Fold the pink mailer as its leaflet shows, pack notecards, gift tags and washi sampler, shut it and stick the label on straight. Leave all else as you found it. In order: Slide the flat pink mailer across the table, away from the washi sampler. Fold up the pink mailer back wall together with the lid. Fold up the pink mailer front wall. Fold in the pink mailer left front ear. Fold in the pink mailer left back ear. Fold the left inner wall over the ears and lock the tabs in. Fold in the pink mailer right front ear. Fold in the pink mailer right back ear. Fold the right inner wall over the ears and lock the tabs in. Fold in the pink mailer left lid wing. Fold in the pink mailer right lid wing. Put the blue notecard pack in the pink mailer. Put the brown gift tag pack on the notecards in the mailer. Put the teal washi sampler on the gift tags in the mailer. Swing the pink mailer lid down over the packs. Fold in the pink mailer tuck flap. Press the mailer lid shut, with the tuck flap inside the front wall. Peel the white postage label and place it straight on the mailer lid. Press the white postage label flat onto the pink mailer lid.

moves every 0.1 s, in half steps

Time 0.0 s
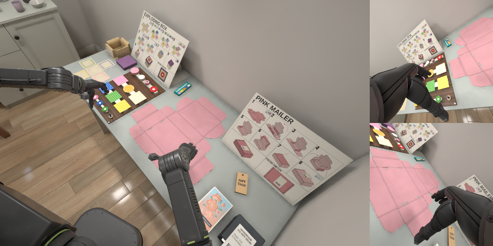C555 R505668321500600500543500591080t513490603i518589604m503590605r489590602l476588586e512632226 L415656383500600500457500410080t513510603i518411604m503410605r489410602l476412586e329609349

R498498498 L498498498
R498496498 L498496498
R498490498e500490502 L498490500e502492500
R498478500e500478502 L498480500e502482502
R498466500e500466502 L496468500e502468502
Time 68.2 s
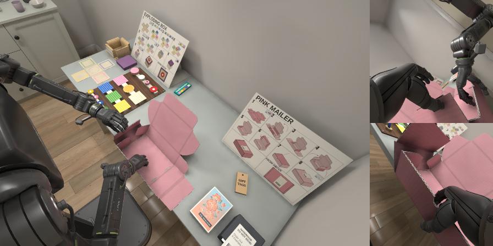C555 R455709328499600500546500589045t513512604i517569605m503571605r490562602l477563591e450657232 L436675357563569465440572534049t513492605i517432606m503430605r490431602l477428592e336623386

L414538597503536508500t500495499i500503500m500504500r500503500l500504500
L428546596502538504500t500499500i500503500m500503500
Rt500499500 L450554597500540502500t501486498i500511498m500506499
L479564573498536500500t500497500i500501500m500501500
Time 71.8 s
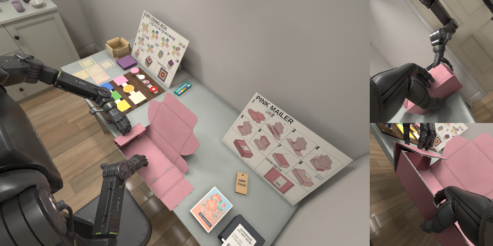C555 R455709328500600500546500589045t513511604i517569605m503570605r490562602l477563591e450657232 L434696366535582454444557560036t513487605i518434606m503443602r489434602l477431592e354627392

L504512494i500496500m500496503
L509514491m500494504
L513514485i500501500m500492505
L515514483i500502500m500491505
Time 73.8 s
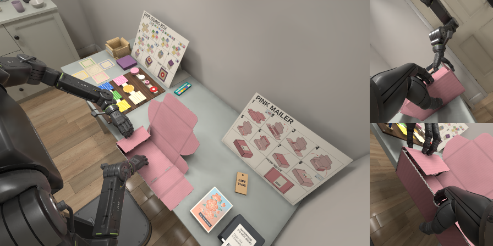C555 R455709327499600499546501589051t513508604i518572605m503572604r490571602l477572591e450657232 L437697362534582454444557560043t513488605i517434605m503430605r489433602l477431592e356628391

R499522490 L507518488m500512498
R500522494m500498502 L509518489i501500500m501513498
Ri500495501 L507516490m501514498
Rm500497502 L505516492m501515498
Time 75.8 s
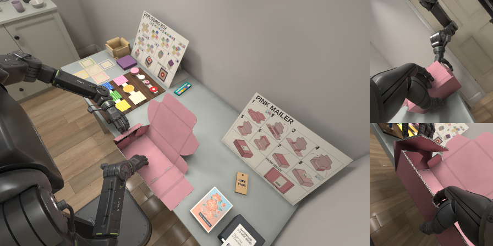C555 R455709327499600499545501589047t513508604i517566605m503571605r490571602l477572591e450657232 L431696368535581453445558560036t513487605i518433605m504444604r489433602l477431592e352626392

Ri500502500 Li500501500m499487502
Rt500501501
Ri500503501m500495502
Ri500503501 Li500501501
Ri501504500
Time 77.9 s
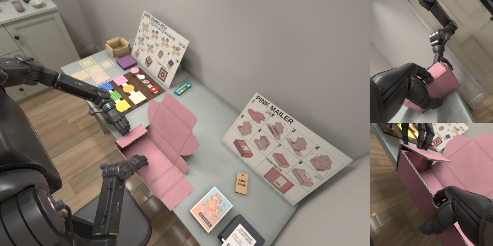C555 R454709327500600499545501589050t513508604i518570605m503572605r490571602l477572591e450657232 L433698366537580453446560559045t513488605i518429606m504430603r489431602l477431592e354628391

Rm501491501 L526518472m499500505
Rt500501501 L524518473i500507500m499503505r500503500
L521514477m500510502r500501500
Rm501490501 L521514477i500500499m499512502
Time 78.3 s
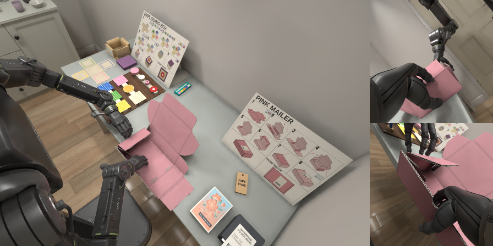C555 R454709327500600499546501589051t513507605i518570605m503572605r490571602l477572591e450657231 L436698363537580452446560559044t513488605i518435606m503426606r490433602l477431592e356630390

L519518477m499512501
Rt500503500 L519520479m499512502
Lm500510502
Rt500503499m501488500 L515520487503500508500m500509503
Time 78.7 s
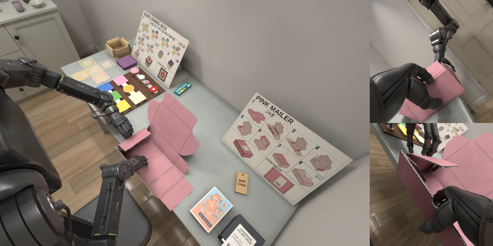C555 R454709327500600500546500589050t513508605i518570605m503572605r490571602l477572591e450656231 L437697362538579452447561559041t513488605i518436605m503433604r490433602l477431592e356630390

hold
Rm501487500 Li500496501m500508503
Rt499502500
Rm501487500 Li500494501
Rm501486500
Li500493501
Rm502486500 L511520491i500492501
Rt499501500m502485500 L510512493i500491501m499506503
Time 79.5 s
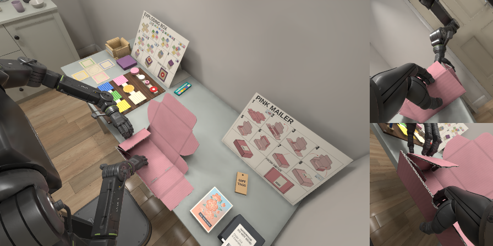C555 R454709327500600500546500589049t513509604i518570605m503572605r490571602l477572591e450657231 L438697361538579452447561559039t513488605i518437605m504434605r490433602l477431592e356630390

L512504495505498510500
L510498497
L506492502i500499500
Rt500501501m500485499 L499490508i500504499m499500502
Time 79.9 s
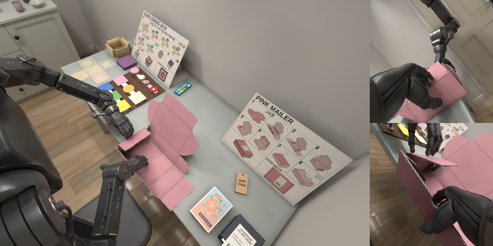C555 R455709327500600500546500589048t512509604i518570605m504571605r490571602l477572591e450657231 L438696361536581453445559559041t513488605i518429606m504440606r490433602l477431592e355628391

L495488514
L489488517m499496501
L485492517i500501500m499494500
Rm500497500 L483500517500500502500m500494499
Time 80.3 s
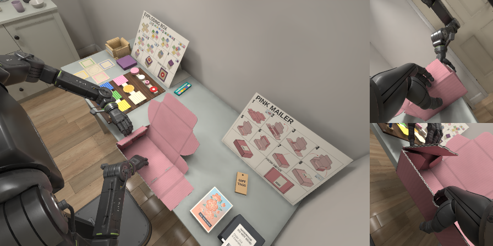C555 R455709327499600499546501589042t512510605i518571605m504557604r490571602l477572591e450657231 L436694364534582454443557559039t513488605i518433605m503438607r490433602l477431592e354626392

Rt500499500m500502501 L487508513m500494499
Rm500504501 L496516506
Ri500497501m500507501 L500516500m500497499
Rt500499499m500509501
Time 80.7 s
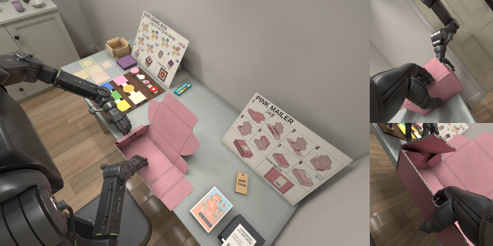C555 R455709327498600499546502589043t513509605i518572605m504558604r490571602l477572591e450657231 L435695366534582454443557559042t513488605i518433605m503433606r490433602l477431592e353626392

Ri500496501m499512501 Lm501499499
Rm499512501
Rm499512501 L502504498m501501500
Ri500495501m499510501 Lm501502500
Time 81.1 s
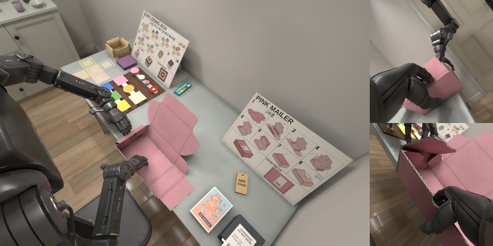C555 R455709327498600499546501589048t513508604i517572605m503567604r490571602l477572591e450657231 L435696366534582454443557559043t513488605i518433605m503431605r490433602l477431592e354626392

Rm500509501 Lm501502501
R500518496492500503500m500508501 L504502494m501503501
R500518496490500505500i500495501 L509502489
R500516496488500507500i500494501 L513504485m500504500
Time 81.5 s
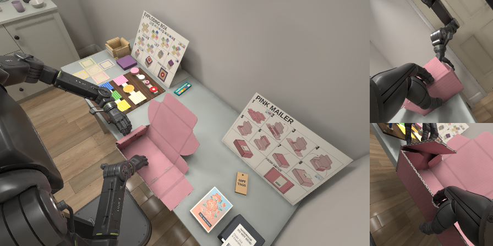C555 R455709327498600499546502589050t513508604i517571605m503572605r490571602l477572591e450657232 L435696365534582454443557559042t513488605i518433605m504432605r490433602l477431592e354627392

R502516496487500509500i501494501m500504501 L515504483
Rm500503502 L513506485m500504500
L513510487
Rt500501501m500502502 L511512489m500504500
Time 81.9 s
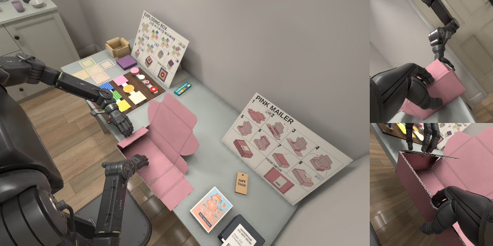C555 R455709327495600496546505589050t513508604i518570606m503572605r490571602l477572591e451657233 L437696363535582454443558559042t513488605i518433605m503432605r490433602l477431592e355627391

R498520494492498503500 L506516492
L504518494m500505501
Rm500502501 L504520496
Li500501500
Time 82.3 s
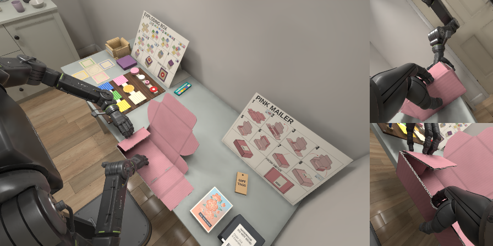C555 R455709327496600496545506589050t513508605i517570606m503572605r490571602l477572591e451657233 L438696362535581453444558559043t513488605i518433605m503431605r490433602l477431592e356628391

Ri501494499m500501501 Lm500507501
Rm500500501 Li500502500
Lm500508501
Li500502500m500509501
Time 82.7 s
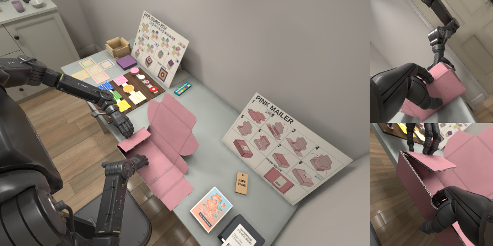C555 R455709327496600496545506589049t513508605i518569605m503572605r490571602l477572591e451657233 L438697362536581453444559559043t513488605i518433605m504430605r490433602l477431592e356629391

Rt500501499m500499502 Lm500510501
Ri500496500 Li500503500
Rm500498502 Lm500511501
Lm500512500
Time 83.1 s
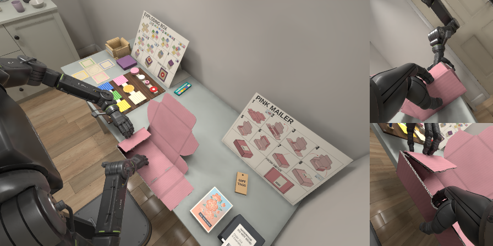C555 R455709327496600496545506589048t513509604i518568605m503572605r490571602l477572591e451657233 L438697362536581453444559559043t513488605i518433605m504430605r490433602l477431592e356629391

Ri500497500m500498503
Rm500497503 L502516496m500513500
Ri499498500
Rt500500501i499500500 L500512500m500514499
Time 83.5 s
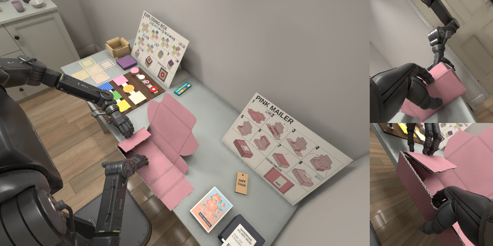C555 R455709327496600495545506589047t513509604i518566605m503572605r490571602l477572591e451657233 L438697362536581453444559559043t513488605i518434605m504431606r490433602l477431592e356629391

Ri500503500m501496503 L498510502
Ri500504500 L496512502m499515498
L496514502
Rm500496502 L498516502m500516498
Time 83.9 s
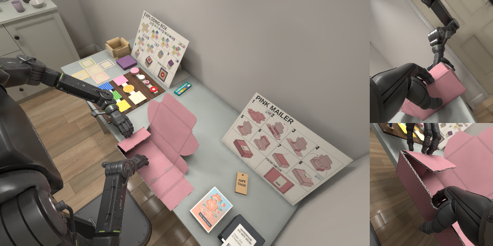C555 R455709327496600496545506589049t513508605i518569605m504572605r490571602l477572591e451657233 L437696363536581453444559559042t513488605i518435605m503431606r490433602l477431592e355628391

L500518502m500516497
Rm500495502 L500518500i499500500m500517497
hold
Lm500518496
Rt500501499m500494502 Lm501519496
L502518500m501520496
Li501500500m501520495
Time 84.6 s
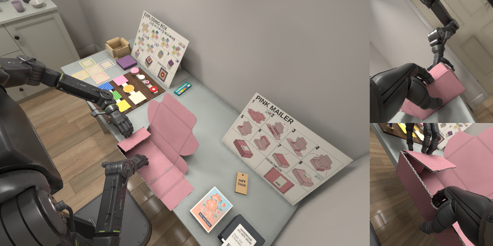C555 R455709327496600496545506589048t513509604i518570605m503571605r490571602l477572591e451657233 L437697363536580453445559559043t513488605i517434605m503430606r490433602l477431592e356629391

Rt500499500i500501500m500495502r500501500l500501500 Lm501521495
R495504490t500492500i500507500m501501502r500506500l500504500
R489482483t500485500i500512500m501509502r500512500l500508498 Lm500522494
R489450483t500481499i500516500m501517502r500515500l500511496
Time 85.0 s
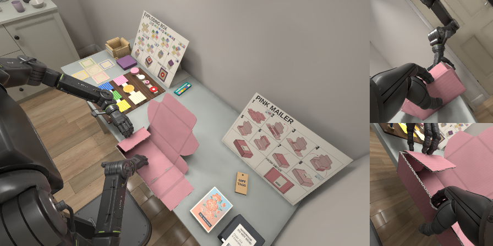C555 R454708326495600494545507589060t513503604i518576605m504575607r490576602l477577591e451657233 L437697363536580452445559559043t513488605i518434605m504430606r490433602l477431592e356629391

R493414488i500513499m500518499r500514500l500509496 Lm500523494
R500386496500502500500m500511498 Lm500523493
R508372503502502498500m499503498l499506497e495504514 Lm500524493
R519372515512502493500e485506519 Li500499500
